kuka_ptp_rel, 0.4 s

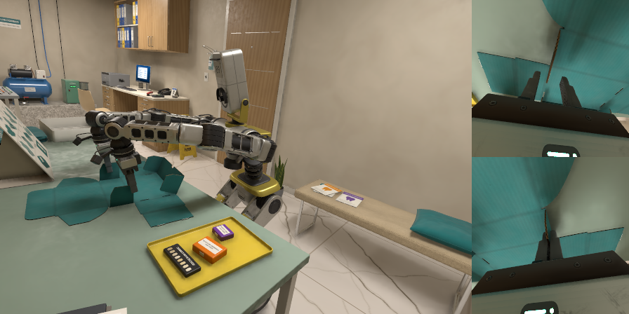R joints 98 6 -90 35 -81 103 -149, 574 -106 48, -14 1 -99, -1 -100 -1, 2. L joints 108 13 -110 50 -60 99 -146, 542 124 67, -19 0 -98, -1 -100 0, 40. Torso joints 228. Base. Camera 748 975 476, -57 -76 -31, -82 57 10

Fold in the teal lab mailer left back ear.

R: PTP_REL {A1 1.66, A2 11.38, A3 0.07, A4 25.45, A5 -3.61, A6 -8.59, A7 13.21}
R: GRIP(0.0)
